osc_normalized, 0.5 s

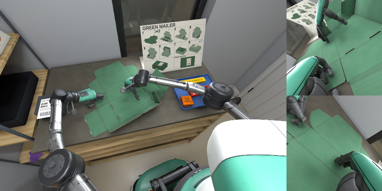R 617 65 22, -8 -3 -100, 96 28 -9, 96, tips 15 -12 123, 21 104 125, 4 105 125, -12 107 121, -28 103 103. L 636 281 -1, 4 -14 -99, -27 95 -15, 19, tips 16 -23 106, 17 -70 108, 6 -44 74, -10 -40 66, -22 -39 60. Base. Camera 174 176 679, 51 -21 -84, -38 -93 1

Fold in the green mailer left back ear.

[0.000, 0.000, 0.000, 0.000, 0.000, 0.000, -1.00, 0.000, 0.000, 0.000, 0.000, 0.000, 0.000, 0.007, 0.005, 0.001, 0.000, 0.000, 0.000, 0.000, 0.000, 0.000, 0.021, -0.069, 0.012, -0.020, -0.011, 0.001, 0.57, 0.009, 0.002, 0.008, 0.000, 0.000, 0.000, 0.000, 0.000, 0.000, 0.000, 0.000, 0.000, 0.000, 0.000, 0.000, 0.000, 0.000, 0.000]
